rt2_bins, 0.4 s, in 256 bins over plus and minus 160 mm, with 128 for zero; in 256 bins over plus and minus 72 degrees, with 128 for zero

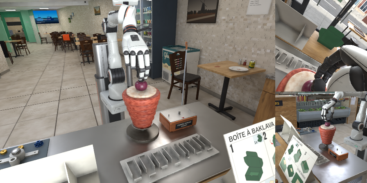R 538 -49 336, 0 0 -100, 98 -21 0, 33, tips 21 37 177, 34 91 179, 9 92 178, -14 59 81, -31 59 73. Camera 1181 -394 571, -82 41 -40, 46 88 -4

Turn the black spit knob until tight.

0 128 127 128 129 127 77 221 128 128 128 128 128 128 128 128 128 128 129 127 128 128 128
